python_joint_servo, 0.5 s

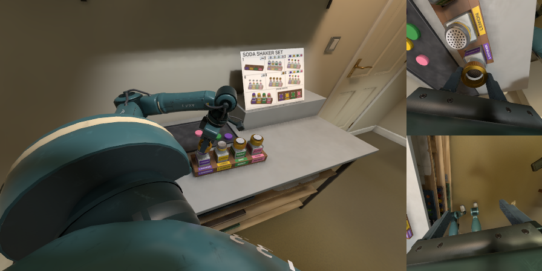R joints 113 39 -101 82 -73 97 -137, 516 -220 280, 0 0 -100, 0 -100 0, 110. L joints 49 75 -46 125 -99 115 170, 316 376 141, -18 23 -96, -82 -58 1, 53. Torso joints 374. Base. Head 54 40. Camera 80 68 512, 45 62 -64, 81 -59 0
right.servo_j([1.980, 0.675, -1.757, 1.433, -1.267, 1.687, -2.395])
right.gripper.move(0.110)
left.servo_j([0.848, 1.312, -0.805, 2.178, -1.721, 2.011, 2.960])
left.gripper.move(0.053)
torso.move(0.374)
base.move(0.000, 0.000, 0.000)
head.move(0.937, 0.697)

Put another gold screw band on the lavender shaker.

right.servo_j([1.981, 0.674, -1.756, 1.432, -1.266, 1.688, -2.396])
left.servo_j([0.841, 1.375, -0.842, 2.190, -1.718, 1.922, 2.934])
left.gripper.move(0.043)
head.move(0.934, 0.697)
